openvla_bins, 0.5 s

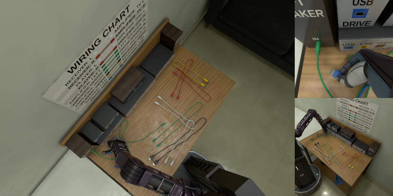R -235 338 1153, -19 78 60, -37 -62 69, 0, tips 14 32 104, 13 50 105, 6 37 53, -8 36 48, -19 35 43. Base. Camera 1240, 0 -24 -97

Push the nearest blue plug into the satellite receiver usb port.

128 136 132 124 114 60 0 128 128 128 128 128 128 128 128 128 128 128 128 128 128 128 128 128 128
